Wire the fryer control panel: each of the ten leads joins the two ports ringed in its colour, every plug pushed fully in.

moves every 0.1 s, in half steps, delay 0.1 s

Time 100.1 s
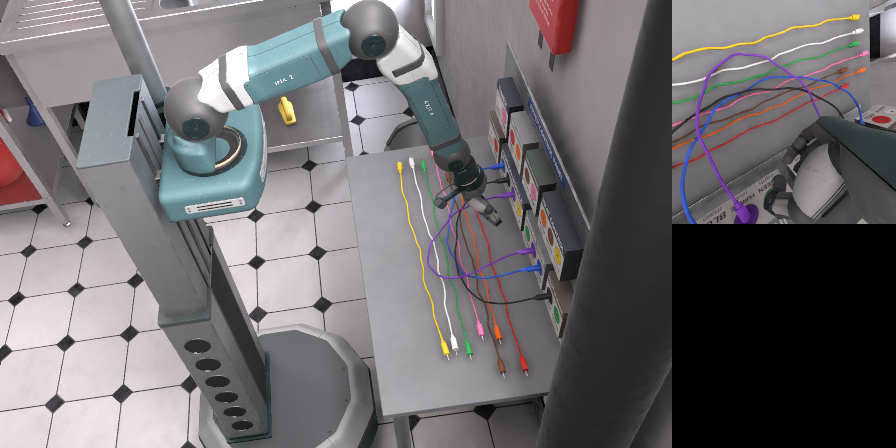C550 R551804494558565450495564576009t518530607i518564608m507543573e492670494

R450478612534542500500
R458486610534542502500
R466494604536544504500
R472504598536544506500
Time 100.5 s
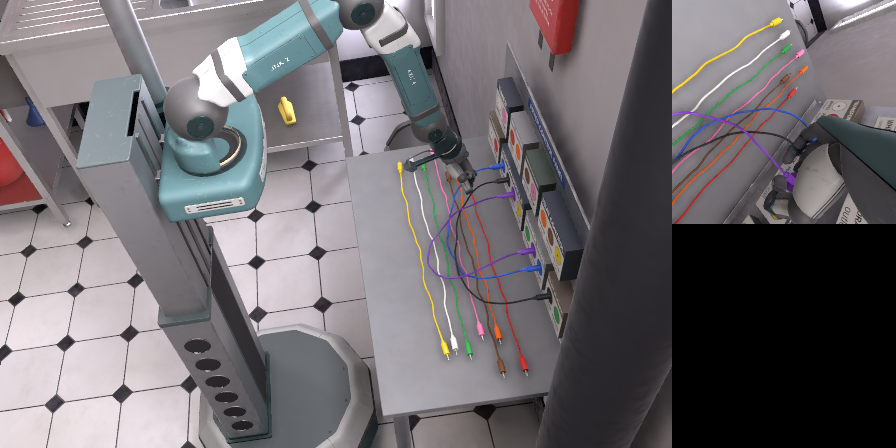C550 R541800517542577452521543588009t517530607i518564608m506543574e487663506

R478512592536542506500
R486520586536544506500
R492528580534544508500
R500536572534544508500
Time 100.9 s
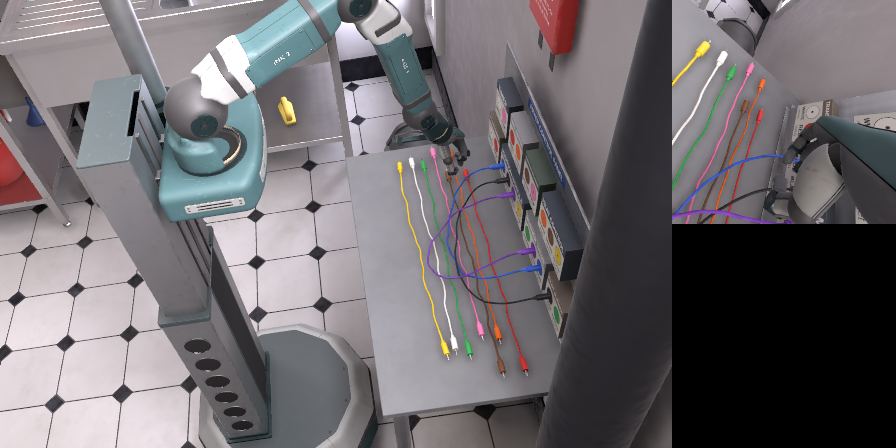C550 R536804537523590464549521584009t517530607i518564608m506543574e485666516

R506544566534544508500
R514554560534544510500
R522562552532544510500
R530570546532544508500
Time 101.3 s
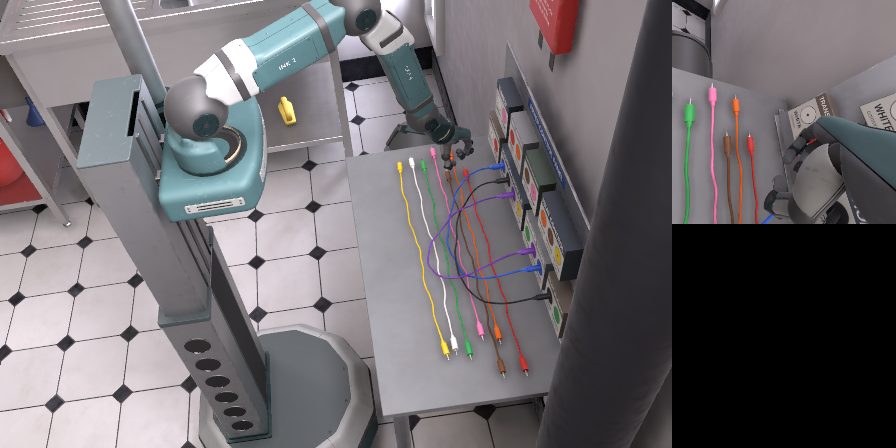C550 R539817552505599485577506564009t517530607i518564608m506543574e486681523

R534576538532544508500
R534570528528538508500
R530558518520530506500
R518532508512516502500
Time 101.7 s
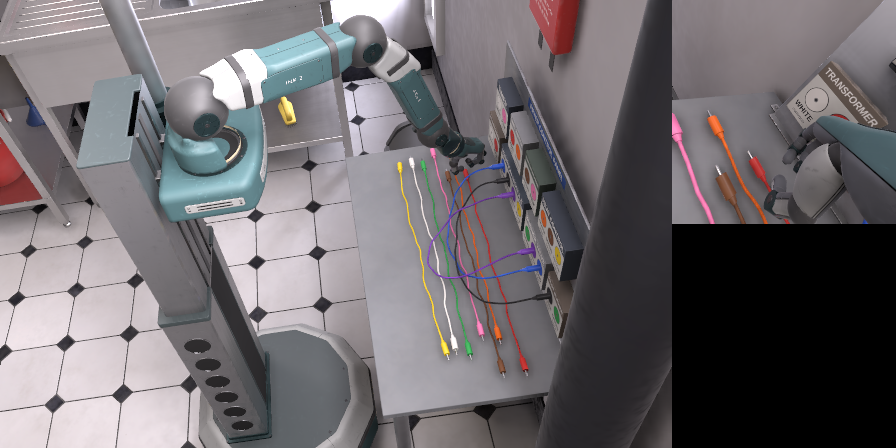C550 R545830559498600503591501542009t517530607i518564608m506543574e487697524

R506510500
hold
hold
R496514506498494498500
